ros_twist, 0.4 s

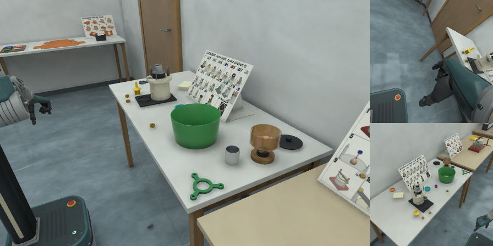R 127 150 802, 0 -1 -100, 62 78 -1, 65, tips 15 -8 124, 17 101 125, 6 43 82, -10 40 66, -22 39 60. Base. Camera 313 -1142 1333, 36 80 -48, 90 -43 -4

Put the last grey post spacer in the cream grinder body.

twist: {linear: {x: 0.000, y: 0.000, z: 0.000}, angular: {x: 0.00, y: 0.00, z: 0.00}}
gripper: {position: 0.072}
thumb: {thumb_x: 0.000, thumb_y: 0.000, thumb_z: 0.000}
index: {index_x: 0.000, index_y: 0.000, index_z: 0.000}
middle: {middle_x: 0.000, middle_y: 0.002, middle_z: -0.010}
ring: {ring_x: 0.000, ring_y: 0.000, ring_z: 0.000}
little: {little_x: 0.000, little_y: 0.000, little_z: 0.000}
cmd_vel: {linear: {x: 0.000, y: 0.000}, angular: {z: 0.000}}
